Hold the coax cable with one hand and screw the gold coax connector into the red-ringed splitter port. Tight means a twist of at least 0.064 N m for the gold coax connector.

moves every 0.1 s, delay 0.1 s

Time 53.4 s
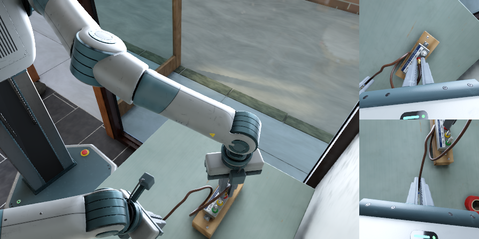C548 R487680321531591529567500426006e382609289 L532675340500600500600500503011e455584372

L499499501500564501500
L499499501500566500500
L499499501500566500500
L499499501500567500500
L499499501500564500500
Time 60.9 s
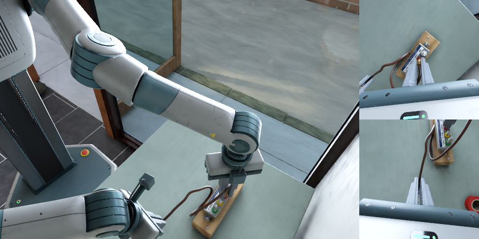C548 R487680321531591529567500426006e382609289 L532675340500600500600500509011e455585371

L498499501500558501500
L499499501500565501500
L499499501500566500500
L499499501500567500500
Re503502503 L499499501500567500500e507498504
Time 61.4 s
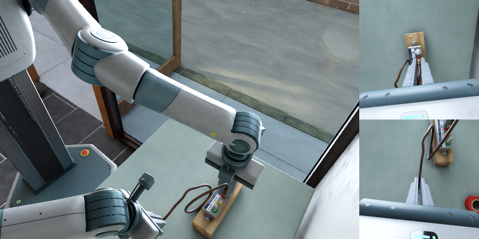C548 R487680321531591529567500426006e382609289 L531675340500600500569500428011e456583372

L499499501500563500500
L499499501499546500500
L499498501499527500510
L499498501499511500507
L499499501500498500500
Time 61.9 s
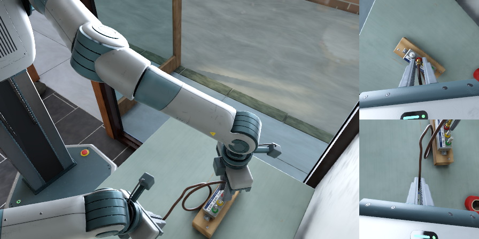C548 R487681321531591529567500426006e382609289 L532675340500600500515500401019e456581372

L499499502500477500500
L499499502500456500500
L499499501500442500500
L499499501500436500500
L499499501500434500500
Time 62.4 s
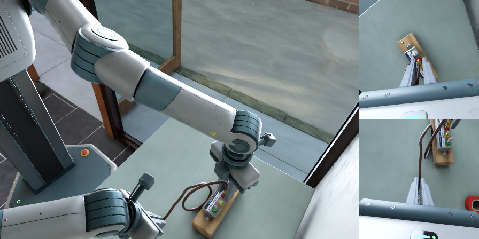C548 R487680321531591529567500426006e382609289 L532675340500600500567500426018e456583372

L498499501500433500500
L498499501500433500500
L499499501500436500500
L499499501500453500500
L499498501500473500481
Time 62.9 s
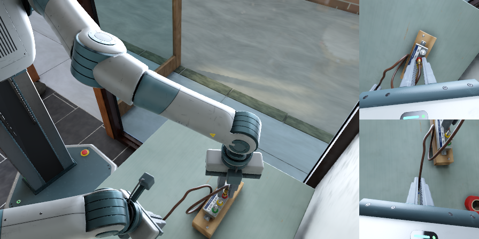C548 R487680321531591529567500426006e382609289 L531676340500600500600500508019e455585372

L499498501500490500500
L499498502500502500500
L498499502500523500500e507501504
L498499502500544500500
L498499502500558501500
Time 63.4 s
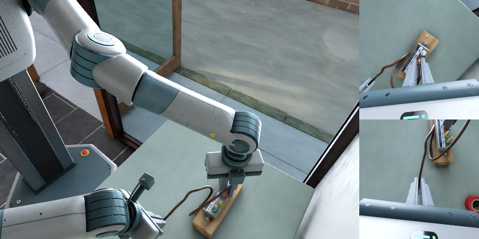C548 R487680321531591529567500426006e382609289 L532675340500600500600500495012e455584371

L499499501500564501500
L499499501500566500500
L499499501500567500500
Re504501503 L499499501500567500500e507498504
L499499501500564500500
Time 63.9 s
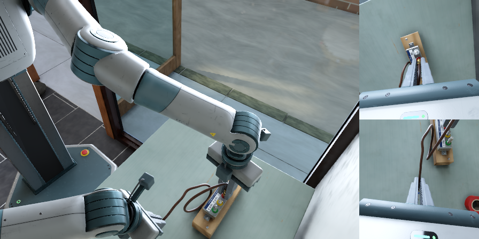C548 R487680321531591529567500426006e382609289 L531676340500600501554501416012e456583372

L499499501500547500500
L499498501499528500500
hold
hold
hold
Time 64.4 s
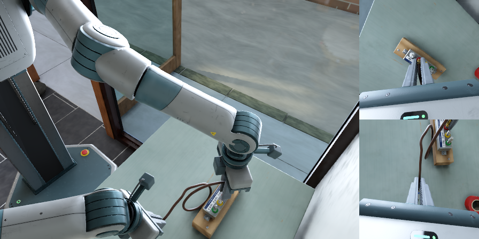C548 R487681321531591529567500426006e382609289 L531676340500600500514500401011e456581372

hold
L499498501500500499510
L499498501500500499508
L499499501
hold
L499500502500496500500
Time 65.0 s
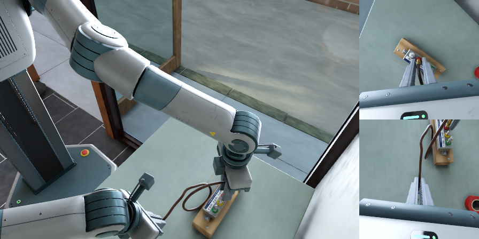C548 R487680321531591529567500426006e382609289 L531675340500600500514500401019e456581372

L499499502500478500500
L499499501500457500500
L498499501500442500500
L499499501500435500500
L499499501499433500500
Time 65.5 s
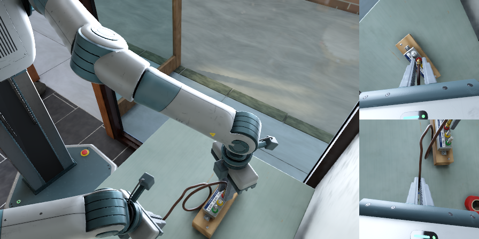C548 R487680321531591529567500426006e382609289 L531676340500600501559500419019e456583372

L499499501499432500500
L498499501500432500500
L499499502500435500500
L499499502500453500500
L500498501500472500500
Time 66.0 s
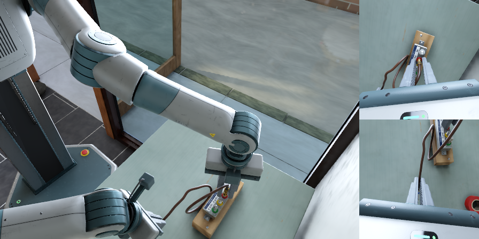C548 R487680321531591529567500426006e382609289 L531676340500600500600500501020e455585371

hold
hold
hold
L499499502500500500480
hold
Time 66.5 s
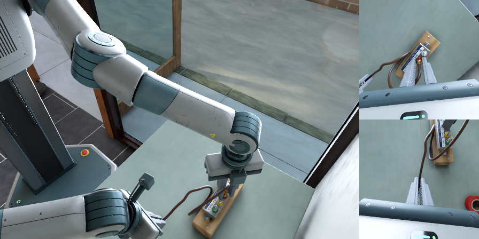C548 R487680321531591529567500426006e382609289 L532676340500600500598500518020e455585372

hold
hold
L498499501500504501500
L498499501500522501500e508501506
L498499501500543500500
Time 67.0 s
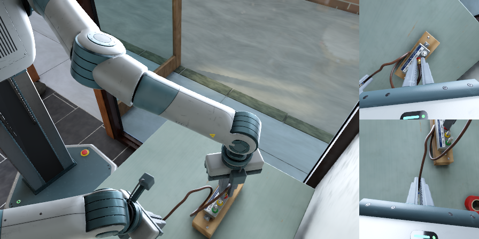C548 R487680321531591529567500426006e382609289 L532676340500600500599500515011e455585372

L498499501500558500500
L499499501500565500500
L499499501500567501500
L499499502500568501500
L499498502500568500500
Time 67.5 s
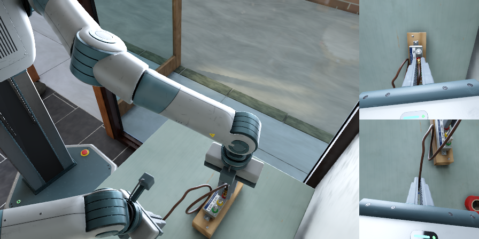C548 R487680321531591529567500426006e382609289 L531676340500600501577501436012e456584372

L499498501499565500500e506498504
L499498501500548500500
L499498501500528500510
L499499501500512499507
L499499501
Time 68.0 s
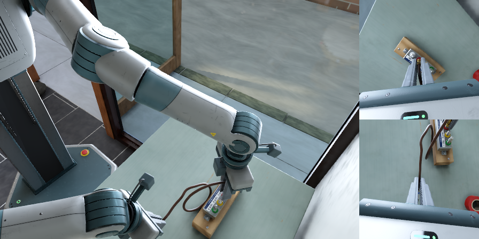C548 R487681321531591529567500426006e382609289 L532675340500600501516501401021e456582372

L499499501499501500500
L499499501499496500500
L499499502500478500500
L499499502500457500500
L498499501500442500500
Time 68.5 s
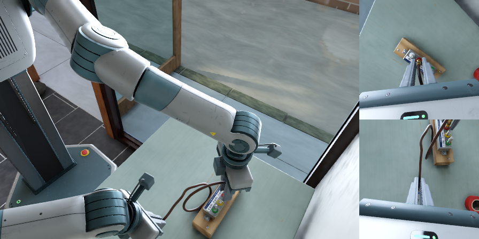C548 R487680321531591529567500426006e382609289 L532675340500600500527500404019e456582372

L499499501500435500500
L499499501500433500500
L499499502500432500500e506506504
L499499501500432500500
L499499501500435500500
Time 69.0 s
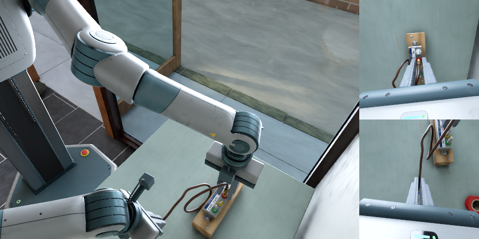C548 R487680321531591529567500426006e382609289 L531676340500600500594500465019e455584372

L499499501500452500500
L499499501500472500500
hold
hold
hold
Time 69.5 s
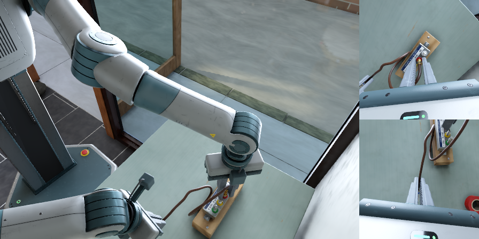C548 R487680321531591529567500426006e382609289 L531676340500600500598500517019e455585372

L499498502500500500481
hold
hold
R499499501
L498498501500504500500
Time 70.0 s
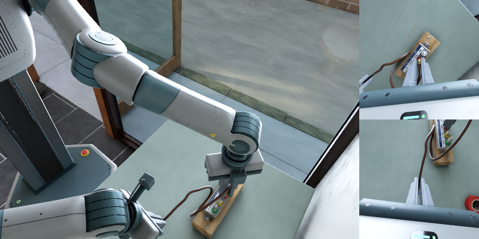C548 R487681321531591529567500426006e382609289 L532676340500600500598500517011e455585372

L498498501500522500500
L498498501500543500500
L498498501500558501500
L499499501500565501500
L499499502500567501500
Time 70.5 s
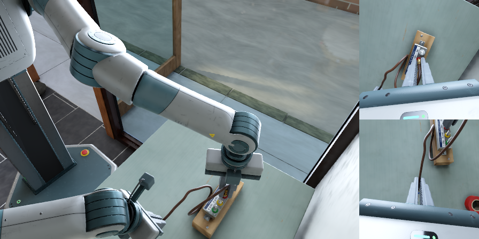C548 R487681321531591529567500426006e382609289 L532675340500600501595500470012e455584372

L499499502500568500500
L499499501499568500500e507497505
L499499501500565500500
L499499501500547500500
L499499501500528500500
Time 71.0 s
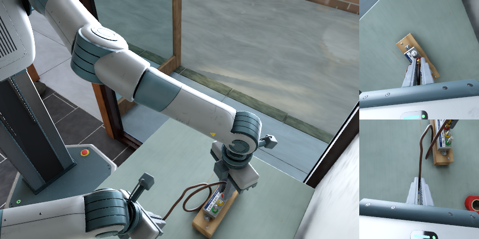C548 R487680321531591529567500426006e382609289 L531676340500600501530501405012e456582372

L499499501499512500500
hold
hold
hold
hold
hold
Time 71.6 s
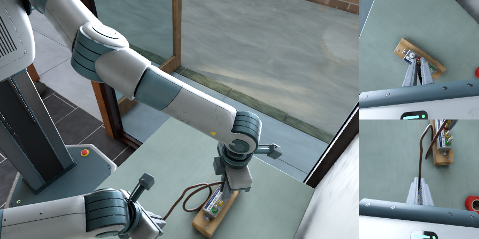C548 R487681321531591529567500426006e382609289 L531676340500600500514500401011e456582372

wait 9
L499499500500501500500
L499498500500503500500
L499498501500504500500
L499498501499505499500
L499498501499505499500
L499498501500505499500
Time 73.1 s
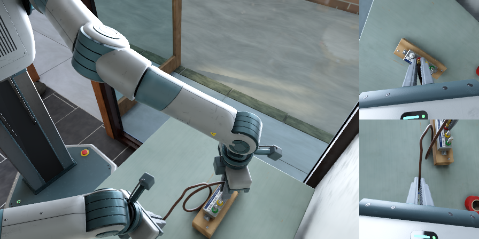C548 R487681321531591529567500426006e382609289 L531676340500600500510500400011e456581372

L499498500500504500500
L499498500500504500500
hold
hold
hold
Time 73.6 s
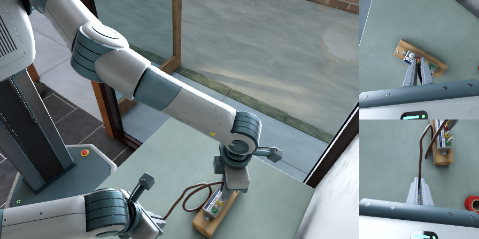C548 R487681321531591529567500426006e382609289 L531676340500600501504501400011e456582372

L499498501499501500510
L499497501499500500504
L499497501
L499498501500500500500
hold
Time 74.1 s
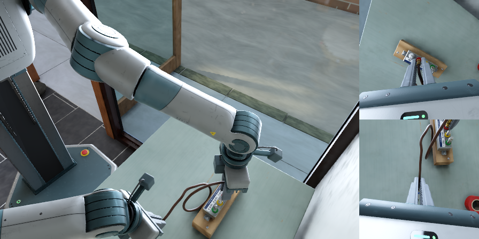C548 R487681321531591529567500426006e382609289 L532675340500600500504500400015e456581372

hold
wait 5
L498498503
hold
hold
hold
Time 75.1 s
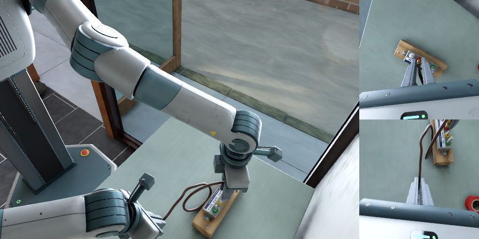C548 R487681321531591529567500426006e382609289 L531675340500600500504500400015e456581372

hold
L499500501500479500503
L499500501500457500500
L499501501500440500500
L499500501500434500500
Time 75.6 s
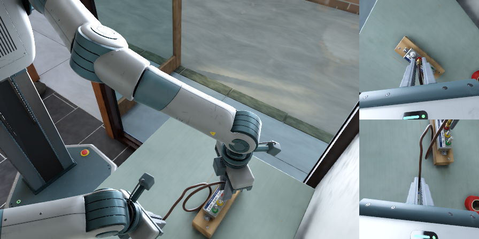C548 R487681321531591529567500426006e382609289 L531675340500600501541501409018e456582372

L499501501500432500500
L499501501500431500500
L499501502500431500500
L499500502500435499500
L499499502500453500500
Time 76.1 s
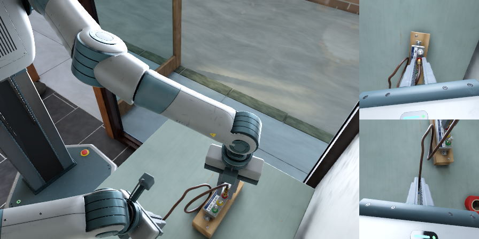C548 R487681321531591529567500426006e382609289 L531676340500600500599500483019e455585372

L499499501
hold
L500499501500497500481
hold
L498499502500500500500
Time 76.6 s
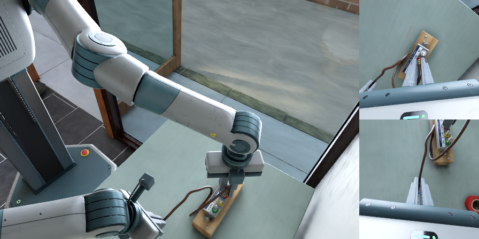C548 R487681321531591529567500426006e382609289 L532676340500600500600500506011e455585372

hold
hold
hold
L498499502500519500500
L498499502500539500500e509499504
